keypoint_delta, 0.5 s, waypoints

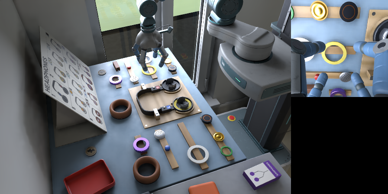R -17 703 944, 1 100 0, -44 0 -90, 82, tips 0 -51 158, 51 0 157, 0 50 157, -51 0 157. Camera 768, -4 70 71, 100 5 0

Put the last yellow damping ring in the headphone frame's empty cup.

R493516512500499506496500498t500500500i500500500m500500500r499500500
